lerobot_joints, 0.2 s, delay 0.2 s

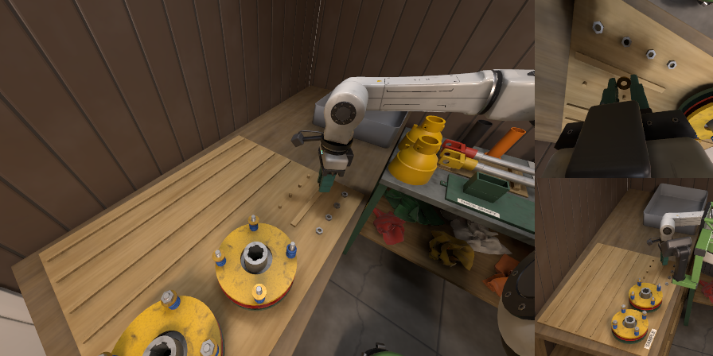R joints 101 92 -99 114 -92 80 -21, 606 -269 911, 0 -1 -100, -56 83 0, 24. Torso joints 381. Base. Camera 493 130 1306, 44 -56 -70, -79 -62 0
{"j1.pos": 100.7, "j2.pos": 92.5, "j3.pos": -99.5, "j4.pos": 114.5, "j5.pos": -92.0, "j6.pos": 80.4, "j7.pos": -20.6, "grip.pos": 25, "t1.pos": 381.0, "forward.pos": 0.0, "left.pos": 0.0, "turn_left.pos": 0.0}

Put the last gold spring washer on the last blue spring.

{"j1.pos": 96.5, "j2.pos": 95.1, "j3.pos": -95.2, "j4.pos": 128.4, "j5.pos": -89.2, "j6.pos": 82.8, "j7.pos": -2.8, "grip.pos": 23, "t1.pos": 376.8, "forward.pos": 0.1, "left.pos": 0.0, "turn_left.pos": 0.0}
